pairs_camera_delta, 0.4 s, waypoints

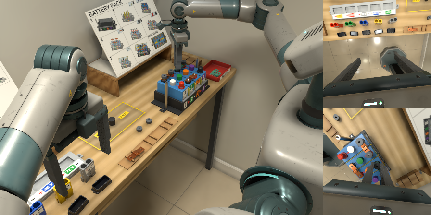R 72 -194 1330, 0 79 61, -19 -60 78, 23. L -171 134 655, 0 79 62, 53 -53 67, 128. Base. Camera 803, 0 -79 -62

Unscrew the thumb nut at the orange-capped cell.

R: position x=+0 y=+0 z=+0 rotation rx=+0.0 ry=-23.3 rz=-18.3 grip=-23 | L: position x=+0 y=+0 z=+0 | base forward=+0 left=+0 turn_left=+0.0
